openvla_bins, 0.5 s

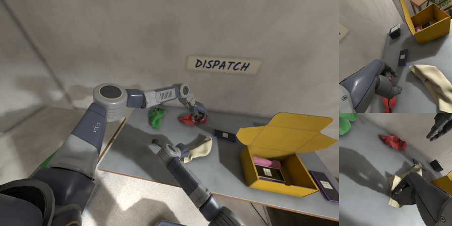R 54 252 715, 2 72 69, 65 -54 54, 0, tips 13 42 124, 17 51 126, 6 45 63, -10 43 56, -22 42 51. L 162 42 707, 0 74 67, -97 16 -17, 15, tips 15 -26 124, 15 -68 126, 7 -43 74, -10 -41 66, -22 -39 60. Base. Head 10 42. Camera 683, 0 -74 -67

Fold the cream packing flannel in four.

128 127 126 134 126 126 0 128 128 128 128 128 128 128 128 128 128 128 128 128 128 128 119 130 132 126 131 131 20 128 125 128 128 133 128 128 128 128 128 128 128 128 128 128 128 128 128 128 128
